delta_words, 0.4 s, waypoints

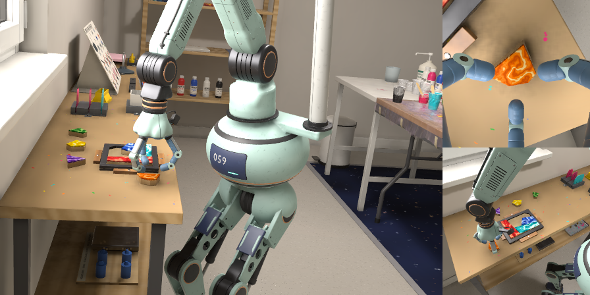R -132 463 1342, 0 100 0, 47 0 -88, 48, tips 0 -32 133, 28 16 133, -28 16 132. Base. Camera 499, 3 28 96, 100 -10 0

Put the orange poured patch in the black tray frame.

R left 1 down 21 tipaway 0 open 1t500500500i501500500m499500500 B500500500
